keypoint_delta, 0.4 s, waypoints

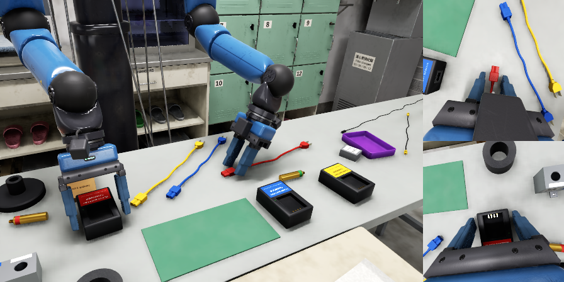R -189 392 429, 20 91 -35, -87 0 -49, 80. L 71 405 624, -39 88 -26, -56 0 83, 36. Base. Camera 1225, 2 48 88, 100 -3 0

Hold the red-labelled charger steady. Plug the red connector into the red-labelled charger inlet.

R499503500500499500500499500 L499503500501499500501499500 B500500500
